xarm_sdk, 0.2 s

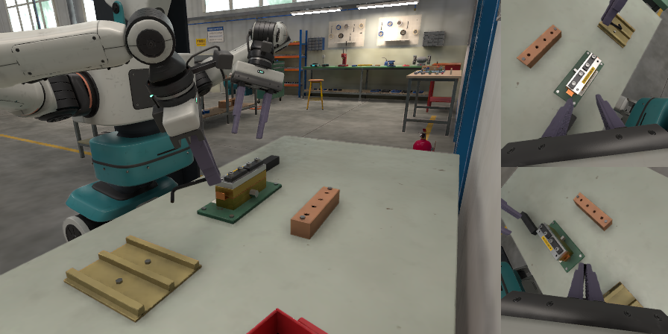R 454 -189 929, 0 42 -91, 63 -70 -33, 5. L 364 68 949, 1 -39 -92, -69 -67 28, 56. Base. Camera 819 -623 1137, -52 79 -33, 84 54 -3
right.set_servo_cartesian([454.5, -189.3, 929.0, -160.2, -15.3, 36.6])
right.set_gripper_position(36)
left.set_servo_cartesian([364.0, 68.3, 948.8, 163.0, -15.8, -40.8])
left.set_gripper_position(370)
base.move(0.0, 0.0, 0.0)

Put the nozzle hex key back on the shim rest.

right.set_servo_cartesian([452.7, -212.7, 919.3, -165.3, -14.7, 45.3])
right.set_gripper_position(3)
left.set_servo_cartesian([359.4, 90.0, 939.8, 168.2, -14.7, -49.7])
base.move(0.1, 0.2, 0.0)
